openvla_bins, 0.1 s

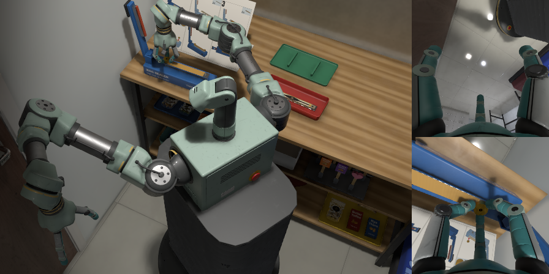R -163 -327 1869, 0 60 80, -87 -39 29, 21, tips 0 -19 146, 17 9 146, -16 8 146. L -376 257 1219, -1 60 80, 82 -45 34, 142, tips 0 82 147, 71 -41 147, -71 -41 147. Camera 2187, 1 -59 -80

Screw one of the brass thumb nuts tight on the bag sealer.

128 128 128 128 126 124 43 128 127 128 129 129 128 126 129 128 128 128 128 128 128 128 255 128 128 128 128 128 128 128 128 128
